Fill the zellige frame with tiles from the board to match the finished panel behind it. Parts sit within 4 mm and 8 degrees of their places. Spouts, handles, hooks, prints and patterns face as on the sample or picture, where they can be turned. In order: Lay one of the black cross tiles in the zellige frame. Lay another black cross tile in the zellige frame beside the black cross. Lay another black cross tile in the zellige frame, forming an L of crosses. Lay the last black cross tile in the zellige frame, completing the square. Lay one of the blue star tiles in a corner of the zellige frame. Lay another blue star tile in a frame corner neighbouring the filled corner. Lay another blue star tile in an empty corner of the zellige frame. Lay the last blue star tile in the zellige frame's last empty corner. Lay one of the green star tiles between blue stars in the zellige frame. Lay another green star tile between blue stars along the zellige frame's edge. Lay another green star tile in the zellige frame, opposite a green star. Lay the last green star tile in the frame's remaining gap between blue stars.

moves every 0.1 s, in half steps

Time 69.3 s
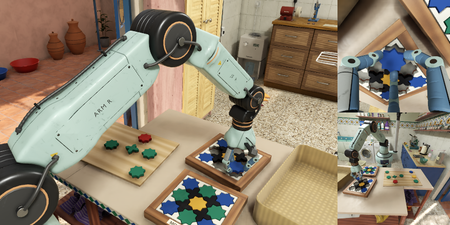C528 R554646431500600500406500533044t500469647i526515647m474515647e497533389

hold
hold
hold
hold
R496504498500496500500
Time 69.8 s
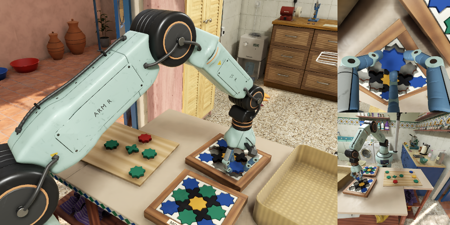C528 R553646431500600500406500533044t500469647i526515647m474514647e497533389

R494508496500494500500
R496510496
R498510498
R500508500
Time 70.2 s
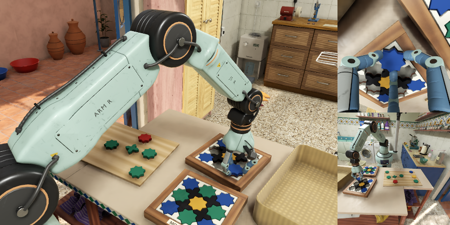C528 R553648430500600500405500531044t500469647i526515647m474514647e497533389

R500506500
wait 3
Rt500503499i498498499m502498499
Rt500499500i499500500m501500500
Rt500498500i502501500m498501500
Rt500496500i504502500m496502500
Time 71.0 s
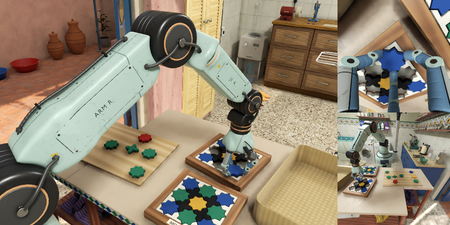C528 R553649430500600500405500531046t500467647i526515647m473515647e498534389

Rt500494500i507504500m493504500
hold
Rt500498500m497502500
Ri501501500
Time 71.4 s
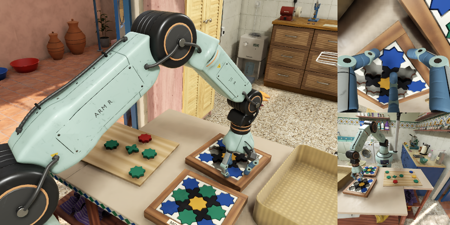C528 R553649430500600500405500531059t500462647i533519647m467518647e498534389

R500492500
R500474502
R480466506
R448472514500498500500
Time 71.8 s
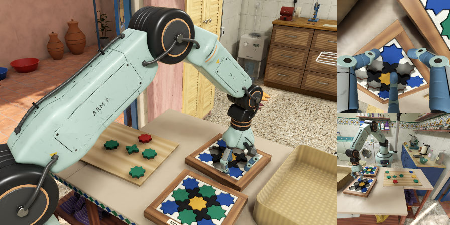C528 R551645430500600500405500531059t500462647i533519647m467518647e496531388

R418482524
R402490528
R396496530
R392500531500498502500
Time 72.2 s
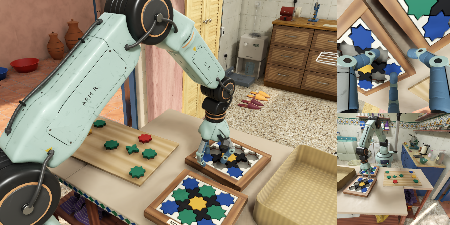C528 R531642436501600500405501530059t500462647i533519647m467518647e485522390

R392500531
R390500531500498500500
R392500529500498500500
R392500529
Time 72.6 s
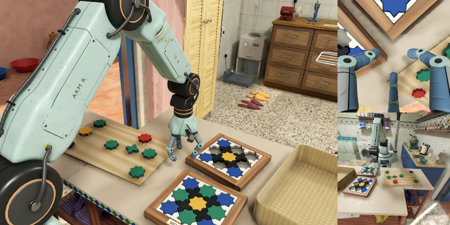C528 R508642442501600500404501528059t500462647i533519647m467518647e473517393

R392500529500498502500
R392500531
R390502531498498502500
R392500531
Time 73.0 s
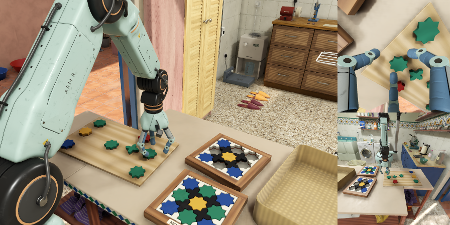C528 R487642448501600500404501527059t500462647i533519647m467518647e462514397

R392500529500498502500
R392500529
R392500529
R392500529500498502500
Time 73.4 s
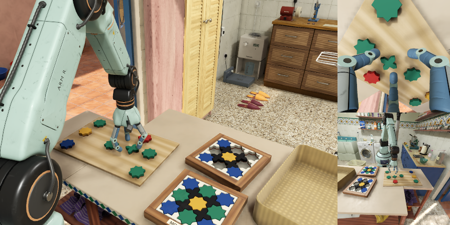C528 R461642455500600500404501526059t500462647i533519647m467518647e451514400

R390500529
R392500529500498500500
R392500529
R392502531502498502500
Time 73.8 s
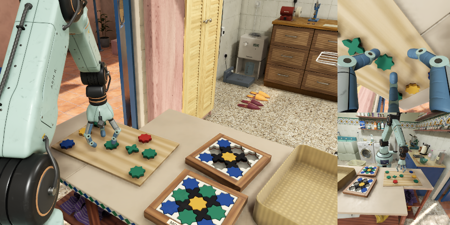C528 R437642461501600499403501525059t500462647i533519647m467518647e440516403

R392502529
R392500527500498502500
R396502528
R402508528
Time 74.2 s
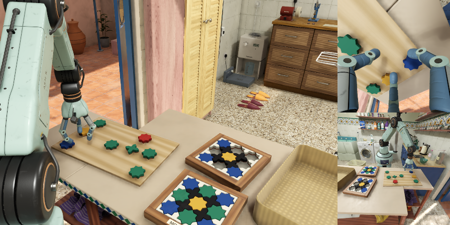C528 R414642467500600500403501524059t500462647i533519647m467518647e429520407

R422516522500498502500
R448524514
R472524508
R490518504
